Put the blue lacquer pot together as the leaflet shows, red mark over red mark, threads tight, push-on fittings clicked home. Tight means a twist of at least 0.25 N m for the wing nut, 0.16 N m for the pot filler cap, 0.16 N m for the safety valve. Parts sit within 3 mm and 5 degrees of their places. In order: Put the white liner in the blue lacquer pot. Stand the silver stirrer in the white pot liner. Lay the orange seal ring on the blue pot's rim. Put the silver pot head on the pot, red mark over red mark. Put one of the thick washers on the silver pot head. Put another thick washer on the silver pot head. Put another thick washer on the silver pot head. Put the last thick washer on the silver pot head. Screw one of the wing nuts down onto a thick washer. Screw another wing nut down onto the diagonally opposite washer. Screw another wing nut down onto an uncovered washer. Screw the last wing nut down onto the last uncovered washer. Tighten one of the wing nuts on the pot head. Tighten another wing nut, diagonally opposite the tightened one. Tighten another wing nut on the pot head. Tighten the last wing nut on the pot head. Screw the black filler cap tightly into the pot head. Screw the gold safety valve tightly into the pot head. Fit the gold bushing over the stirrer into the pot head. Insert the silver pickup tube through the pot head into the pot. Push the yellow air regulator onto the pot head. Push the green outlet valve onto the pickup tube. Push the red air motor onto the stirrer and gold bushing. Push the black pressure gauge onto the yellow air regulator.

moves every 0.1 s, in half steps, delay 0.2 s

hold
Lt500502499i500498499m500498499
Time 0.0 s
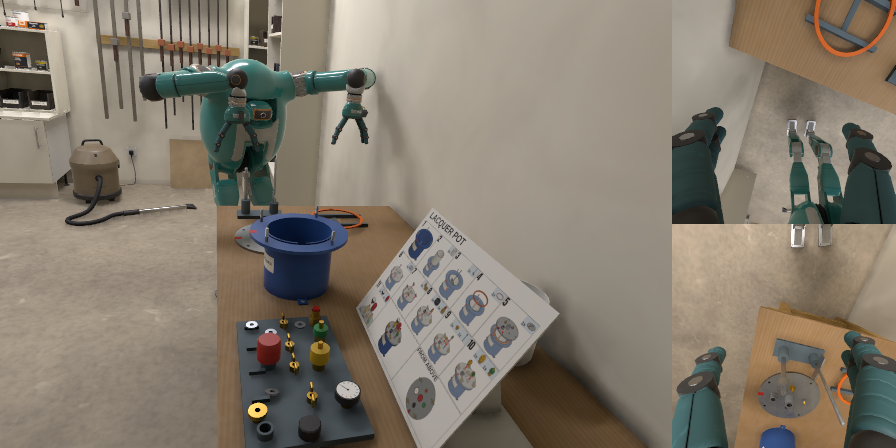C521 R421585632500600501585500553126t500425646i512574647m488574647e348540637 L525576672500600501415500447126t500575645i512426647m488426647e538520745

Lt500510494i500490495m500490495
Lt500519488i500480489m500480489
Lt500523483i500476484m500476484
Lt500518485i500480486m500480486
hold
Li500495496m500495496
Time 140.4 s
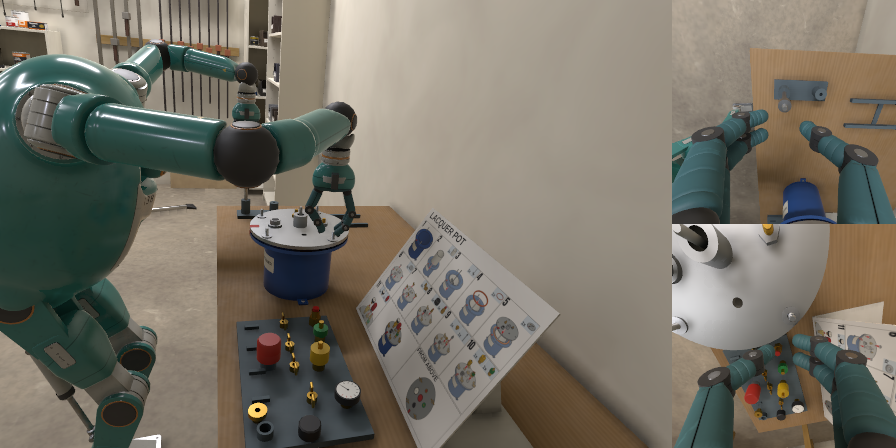C521 R503590464501600500600499505020t500481645i512518647m488518647e469535397 L433578608500600500597500524034t500526645i512475647m488475646e360513620

R470542419498488501500
R472548420501488502500
R473552422501488502500
R473556427500488500500
R474560428498488501500
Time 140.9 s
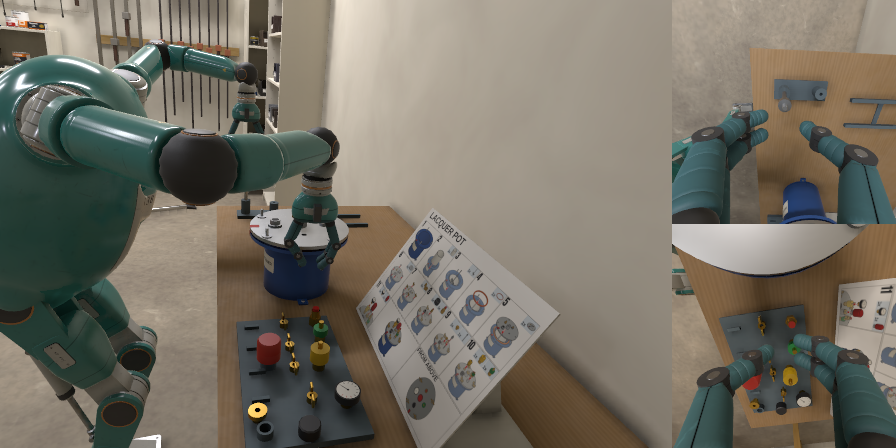C521 R495602442500600500599500516021t500481645i512519647m488519647e457537377 L433578608500600500597500524034t500526645i512475647m488475646e360513620

R476566434498490501500
R478568442500492500500
R484562459
R491550476
R497530488
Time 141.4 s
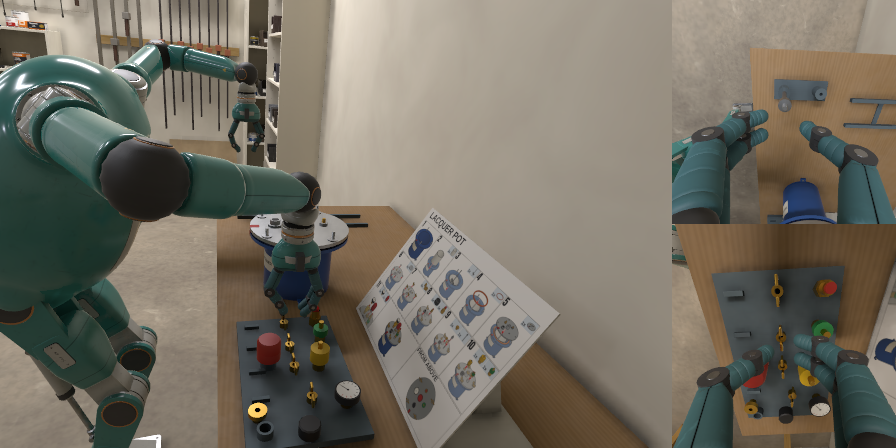C521 R488619426500600500597500524021t500481645i512519647m488519647e448538367 L433578608500600500597500524034t500526645i512475647m488475646e360513620

hold
hold
hold
R501516502
R502534499
R502542499
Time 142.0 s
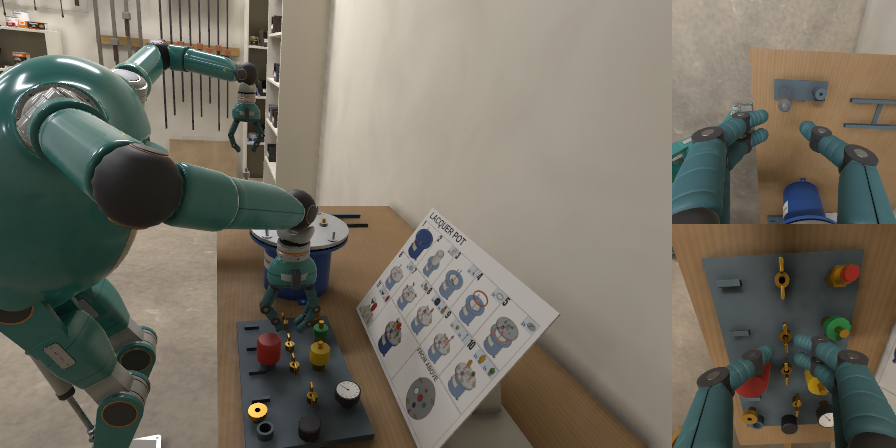C521 R488623424500600500597500524021t500481645i512519647m488519647e447540367 L433578608500600500597500524034t500526645i512475647m488475646e360513620

R502540499
R500534500
R500524500
hold
hold
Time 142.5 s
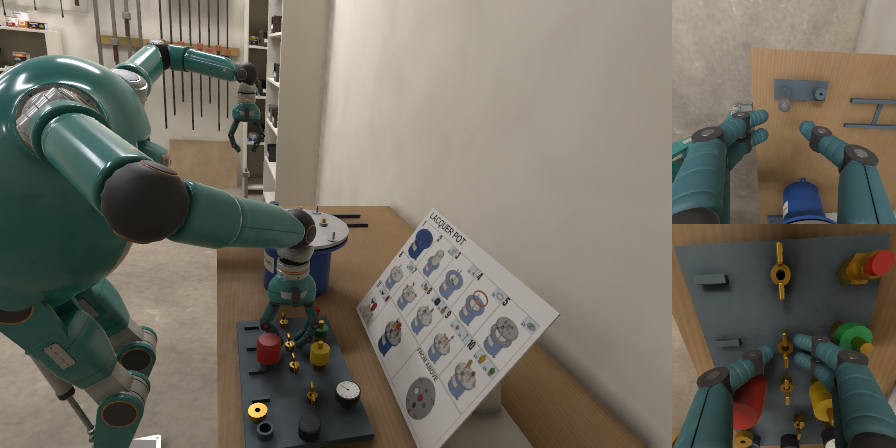C521 R488633424500600500597500524021t500481645i512519647m488519647e448546368 L433578608500600500597500524034t500526645i512475647m488475646e360513620

Rt500503500i500496500m500496500
Rt500504500i500495500m500495500
Ri500495500m500495500
Rt500504500i500495500m500495500
Rt500504500i500495500m500495500
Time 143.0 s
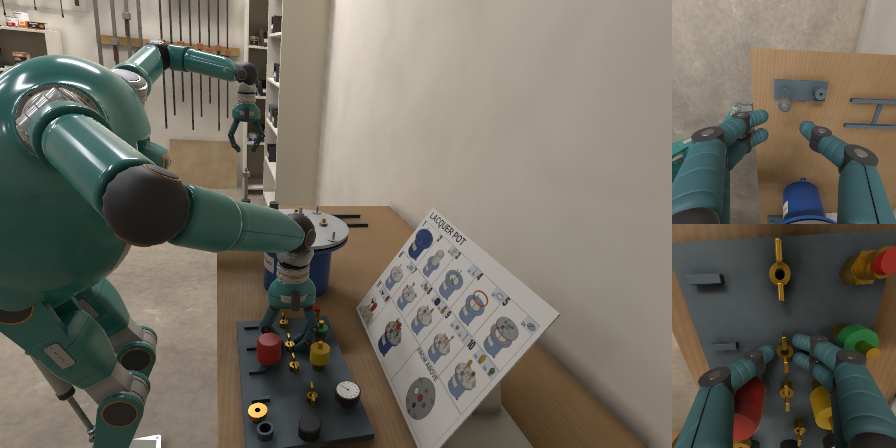C521 R488634424500600500597500524015t500483645i512515647m488515647e448546368 L433578608500600500597500524034t500526645i512475647m488475646e360513620

Rt500499500i500495500m500494500
R500502500t500501499i500498499m500498499
Rt500505498i500497498m500497498
Rt500510497i500496498m500496498
Rt500510497i500495498m500495498
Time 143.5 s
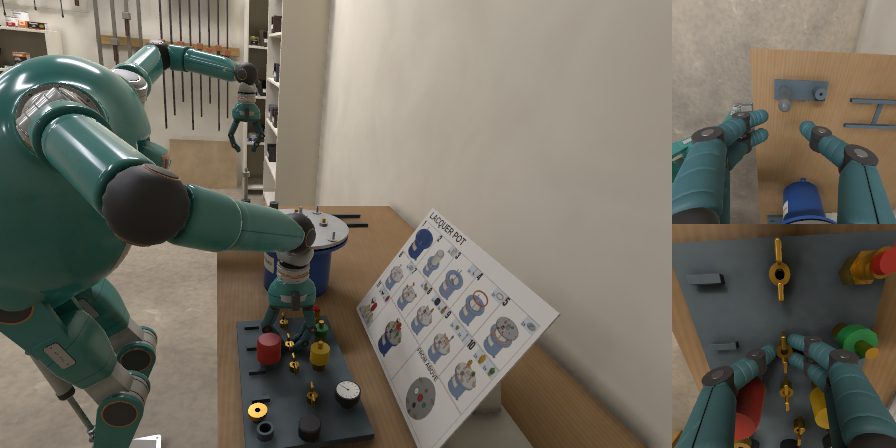C521 R488634424500600500597500524010t500484645i512512647m488511647e448546368 L433578608500600500597500524034t500526645i512475647m488475646e360513620

Ri500494498
Rm500494498
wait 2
R499482503
R496462511
R487440534499502498500e510470508
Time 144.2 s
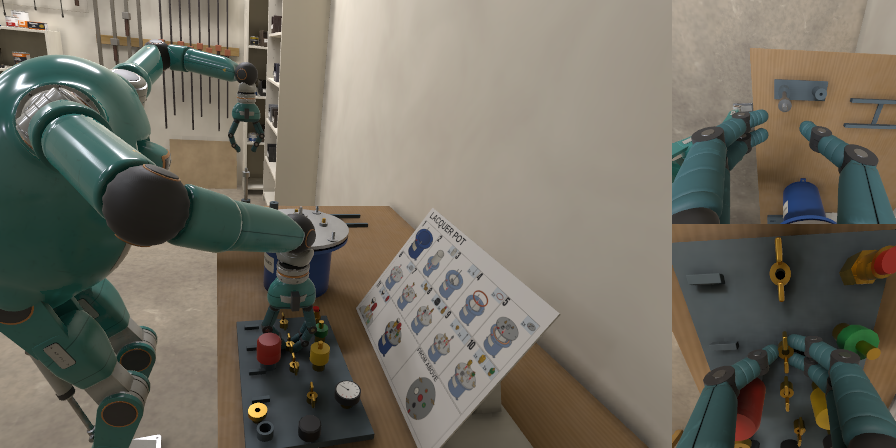C521 R488633424500600500597500524008t500486645i512512647m488511647e448545368 L433579608500600500597500524034t500526645i512475647m488475646e360513620

R476428559500504500500e518474516
R472422568500506500500
R471424571500506500500
R471422572500506500500
R470424573501508502500
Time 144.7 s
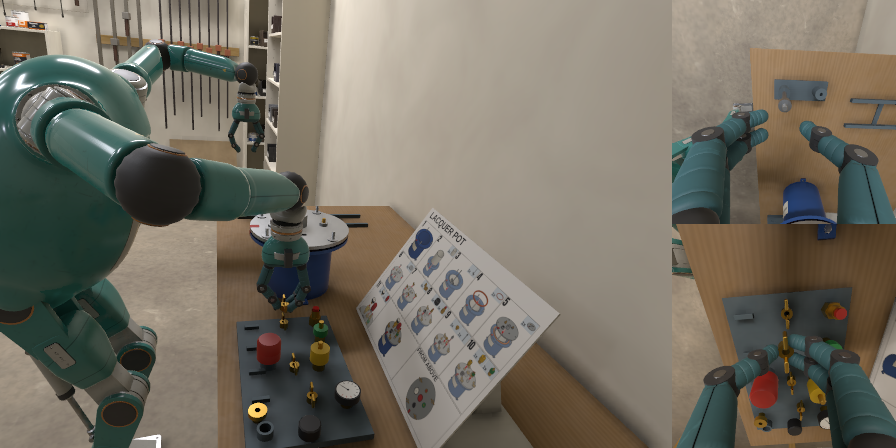C521 R482614439501600500598499520008t500486645i512512647m488511647e453539372 L433579608500600500597500524034t500526645i512475647m488475646e360513620

R470424573501508502500
R470424573501508502500
R468426574500508500500
R468432574500508500500
R473450565501506502500e533482562
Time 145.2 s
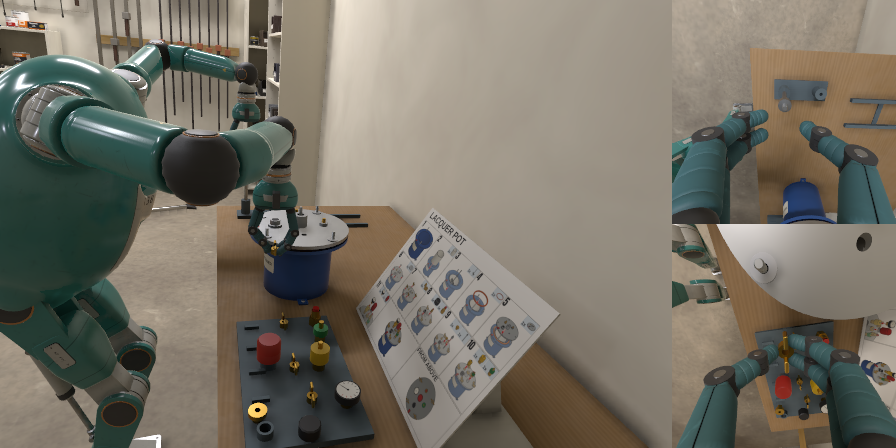C521 R474593459501600500599499513008t500486645i512512647m488511647e463536385 L433578608500600500597500524034t500526645i512475647m488475646e360513620

R479470551501504502500
R489486529
R496496511
hold
hold
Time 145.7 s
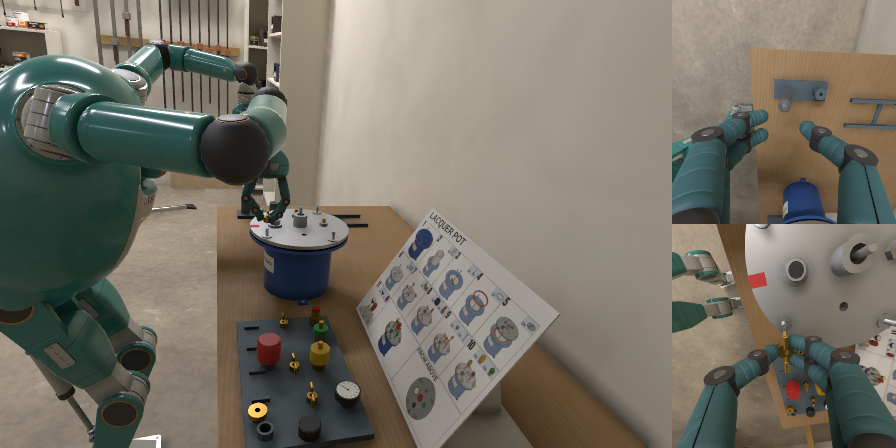C521 R469585470500600500600500510008t500486645i512512647m488511647e468533395 L433578608500600500597500524034t500526645i512475647m488475646e360513620

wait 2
R500506504499500498500
R498514510501500497500
R497520517500500496500
R498524519499500494500
R498520514500500496500
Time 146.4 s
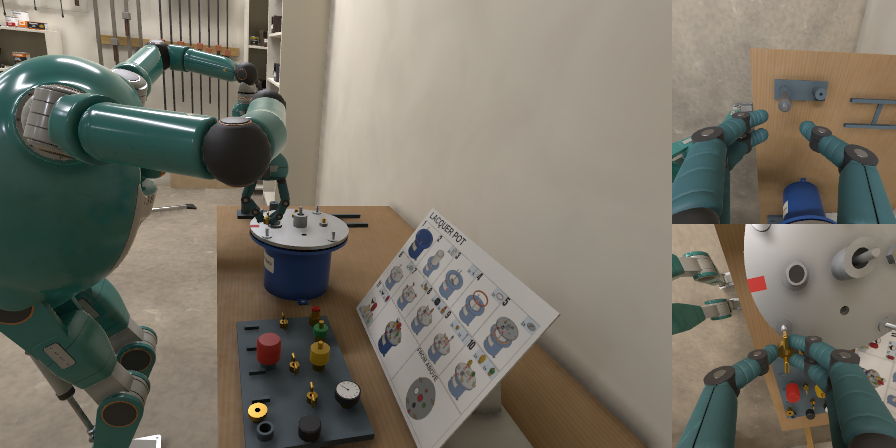C521 R469588472502600500599498510008t500486645i512512647m488511647e469535397 L433578608500600500597500524034t500526645i512475647m488475646e360513620

R498516505
R500514500
R500512500
hold
hold
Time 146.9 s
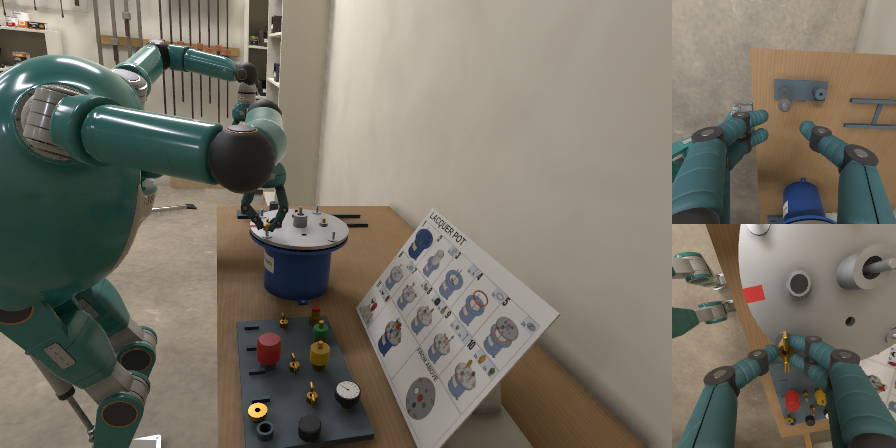C521 R469592474504600500599496510008t500486645i512512647m488511647e470538399 L433578608500600500597500524034t500526645i512475647m488475646e360513620

hold
R500506500
R500510500
R500514500
R500512500500504500500
R500508500500520500500
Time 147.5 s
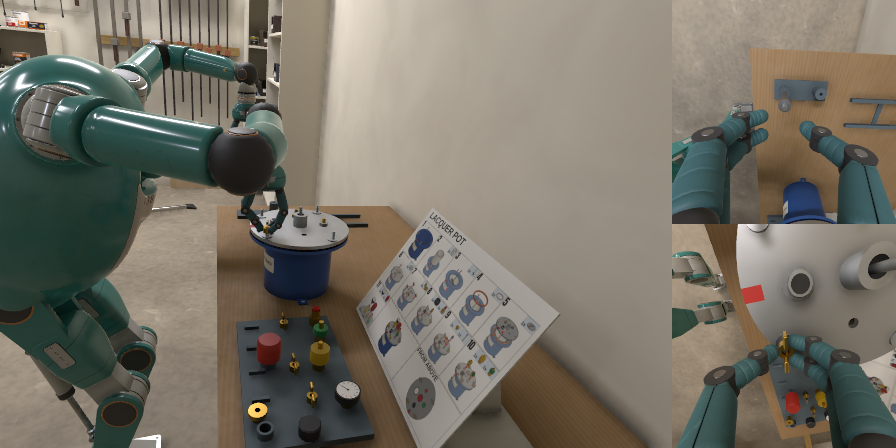C521 R469594474504600500599496510008t500486645i512512647m488511647e470539399 L433578608500600500597500524034t500526645i512475647m488475646e360513620

R500504500500542500500
R500504500500566500500
R501504502500582500500
R503504501503590501500
R502504499503588501500
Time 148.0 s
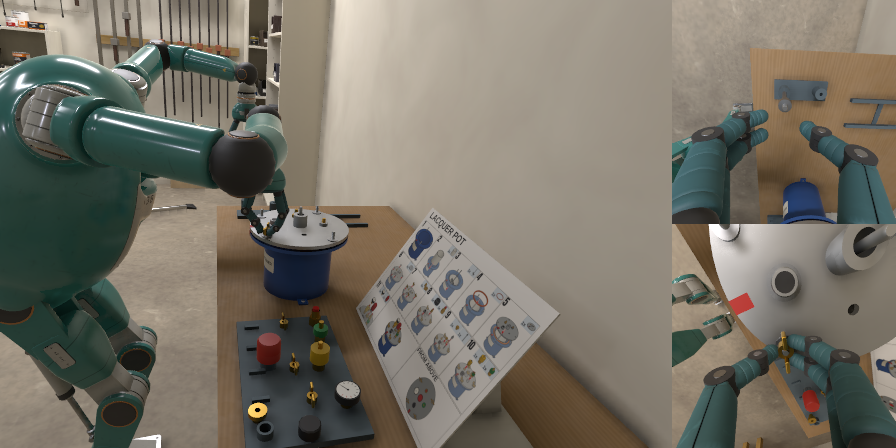C521 R469595474504600499596496473008t500486645i512512647m488511647e470540401 L433579608500600500597500524034t500526645i512475647m488475646e360513620

R502504499500574500500e501498506
R502504499500556500500t500506497i500496498m500495498
R500504500500532500500t500502499i500499499m500498499
Rt500499500i500501500m500501500
R500504500t500498500i500502500m500502500
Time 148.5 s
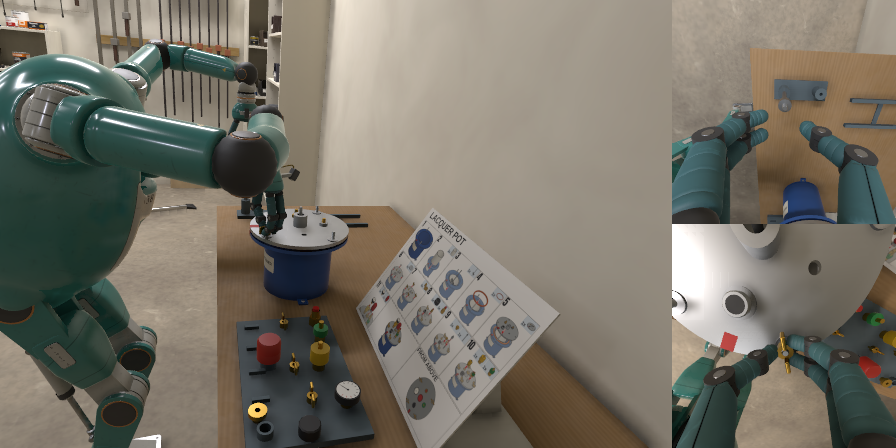C521 R469595474503600497560496420008t500486645i512511646m488511646e470540401 L433578608500600500597500524034t500526645i512475647m488475646e360513620

R500504500500502500500t500497500i500504500m500503500
Rt500496500i500505500m500505500
Rt500489500i500512500m500512500
Rt500492500
hold
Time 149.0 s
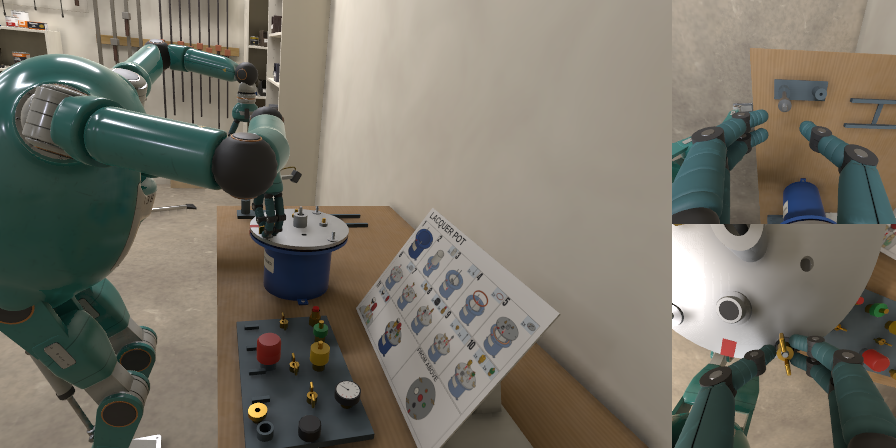C521 R469596474502600497558496419017t500481645i512516646m488516646e470540402 L433578608500600500597500524034t500526645i512475647m488475646e360513620

hold
hold
hold
R504486494503500503500
R507476490507500506500
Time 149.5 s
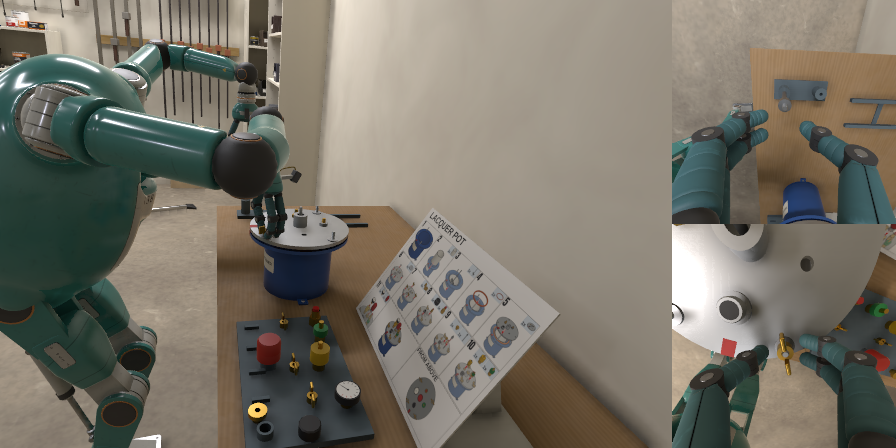C521 R469595474503600497558496419033t500474645i512525646m488525646e470540402 L433578608500600500597500524034t500526645i512475647m488475646e360513620

R516482497
R526496504
R535500499
R536500488
R530500473
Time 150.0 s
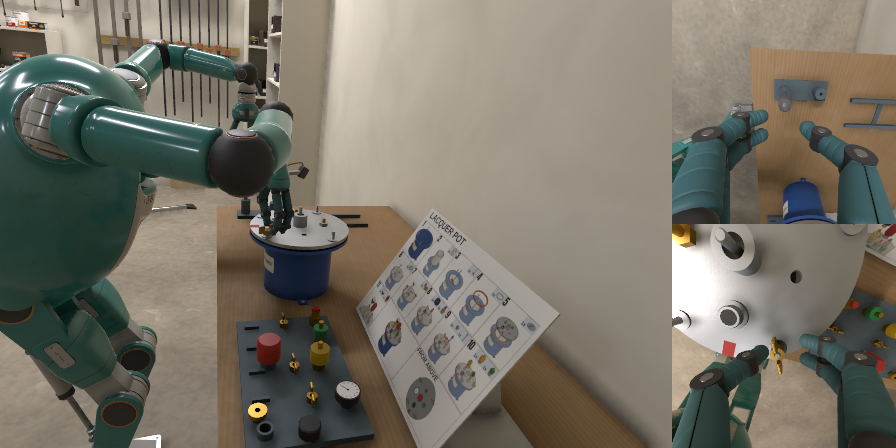C521 R474592474500600500558500419034t500474645i512525646m488525646e470539399 L433579608500600500597500524034t500526645i512475647m488475646e360513620

R521502460t500502500
R502502455
R483502457t500504499
R465500472
R455502488t500504499
